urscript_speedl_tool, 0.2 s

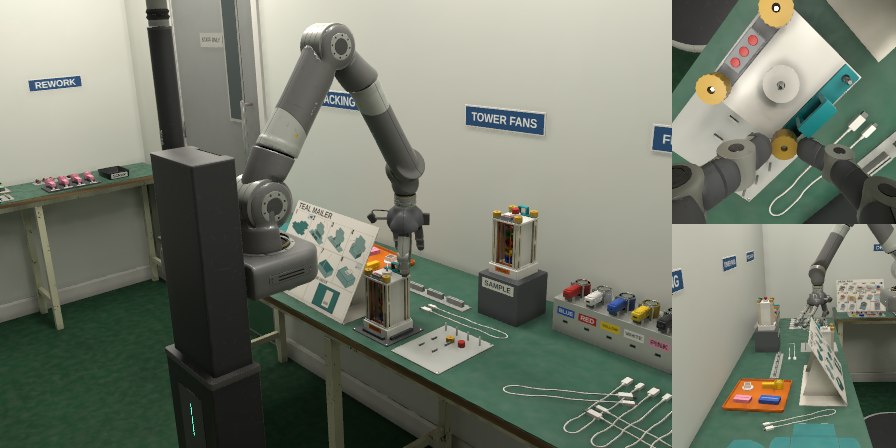R 163 683 1726, 0 100 0, 21 0 98, 19, tips 0 -22 176, 30 120 161, 0 20 179, -30 125 157. Base. Camera 881, -1 31 95, 100 4 0

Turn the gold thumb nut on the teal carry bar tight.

speedl(in_tool([0.001, -0.003, 0.001, -0.01, 0.00, 1.87]), a=5)
rq_move(251)
set_thumb([0.000, 0.020, -0.013])
set_index([0.000, -0.029, 0.026])
set_middle([0.000, -0.043, -0.018])
set_ring([0.000, -0.032, 0.026])
set_base([0.000, 0.000, 0.00])
